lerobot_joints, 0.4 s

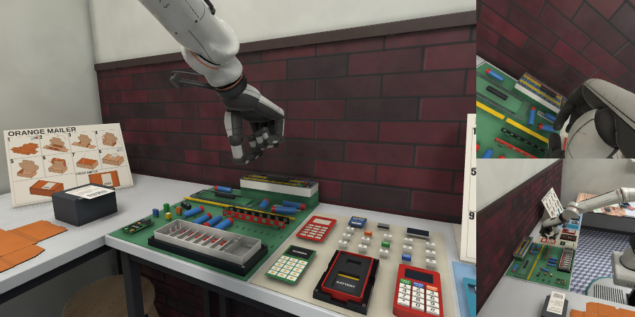R joints -8 9 105 -25 31 16, 695 76 155, 7 0 -100, 99 -7 7, 0, tips 24 52 155, 26 81 156, 8 61 105, -14 57 94, -30 56 84. Torso joints 405. Base. Camera 97 -271 309, 83 53 -20, 53 -85 -3
{"j1.pos": -7.6, "j2.pos": 9.0, "j3.pos": 104.9, "j4.pos": -24.8, "j5.pos": 30.7, "j6.pos": 16.5, "grip.pos": 0, "thumb_x.pos": 24.4, "thumb_y.pos": 52.1, "thumb_z.pos": 154.6, "index_x.pos": 25.8, "index_y.pos": 81.0, "index_z.pos": 156.5, "middle_x.pos": 8.3, "middle_y.pos": 61.5, "middle_z.pos": 105.4, "ring_x.pos": -14.0, "ring_y.pos": 57.5, "ring_z.pos": 94.0, "little_x.pos": -30.0, "little_y.pos": 55.6, "little_z.pos": 84.4, "t1.pos": 404.8, "forward.pos": 0.0, "left.pos": 0.0, "turn_left.pos": 0.0}

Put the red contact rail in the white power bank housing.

{"j1.pos": -7.6, "j2.pos": 8.7, "j3.pos": 104.3, "j4.pos": -24.6, "j5.pos": 31.6, "j6.pos": 15.7, "grip.pos": 0, "thumb_x.pos": 24.3, "thumb_y.pos": 52.0, "thumb_z.pos": 154.7, "index_x.pos": 26.8, "index_y.pos": 81.1, "index_z.pos": 156.7, "middle_x.pos": 9.0, "middle_y.pos": 61.5, "middle_z.pos": 106.0, "ring_x.pos": -14.1, "ring_y.pos": 57.8, "ring_z.pos": 94.0, "little_x.pos": -29.6, "little_y.pos": 55.5, "little_z.pos": 84.5, "t1.pos": 361.3, "forward.pos": 0.0, "left.pos": 0.0, "turn_left.pos": 0.0}
